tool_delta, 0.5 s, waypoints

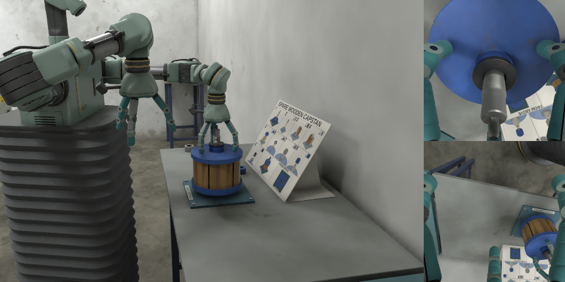R -180 272 951, 0 100 0, 12 0 99, 142, tips 0 -82 147, 71 41 147, -71 41 147. L 14 421 1280, 0 100 0, -17 0 98, 114, tips 0 65 149, 56 -33 149, -56 -33 149. Base. Camera 599, 0 30 95, 100 0 0

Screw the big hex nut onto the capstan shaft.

R500500500500500500500 L500500500500500500528t500518497i515492497m485492497 B500500500
